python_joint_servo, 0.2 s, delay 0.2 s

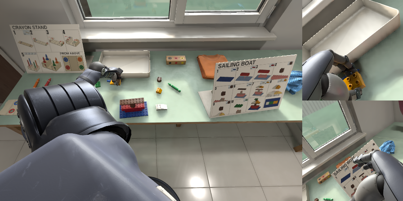R joints 47 26 -18 126 -124 83 -102, 501 -46 1235, 4 85 -53, 100 -2 3, 96, tips 15 -12 123, 21 106 124, 4 106 125, -13 107 122, -28 104 102. L joints -24 38 37 88 40 -51 16, 344 647 803, 7 -7 -99, -74 -67 -1, 26, tips 15 -28 124, 23 -69 125, 7 -68 124, -10 -41 57, -21 -41 52. Torso joints 754. Base. Head 49 54. Camera 98 54 1455, 38 44 -81, 75 -66 0
right.servo_j([0.816, 0.449, -0.317, 2.201, -2.158, 1.451, -1.780])
right.gripper.move(0.096)
right.move_thumb(0.015, -0.012, 0.123)
right.move_index(0.021, 0.106, 0.124)
right.move_middle(0.004, 0.106, 0.125)
right.move_ring(-0.013, 0.107, 0.122)
right.move_little(-0.028, 0.104, 0.102)
left.servo_j([-0.424, 0.660, 0.641, 1.532, 0.704, -0.891, 0.271])
left.gripper.move(0.026)
left.move_thumb(0.015, -0.028, 0.124)
left.move_index(0.023, -0.069, 0.125)
left.move_middle(0.007, -0.068, 0.124)
left.move_ring(-0.010, -0.041, 0.057)
left.move_little(-0.021, -0.041, 0.052)
torso.move(0.754)
base.move(0.000, 0.000, 0.000)
head.move(0.849, 0.951)

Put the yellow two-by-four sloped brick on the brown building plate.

left.servo_j([-0.572, 0.826, 0.715, 1.501, 1.247, -0.887, -0.333])
left.gripper.move(0.011)
left.move_thumb(0.019, -0.060, 0.111)
left.move_index(0.021, -0.052, 0.120)
left.move_middle(0.006, -0.053, 0.118)
left.move_ring(-0.010, -0.044, 0.056)
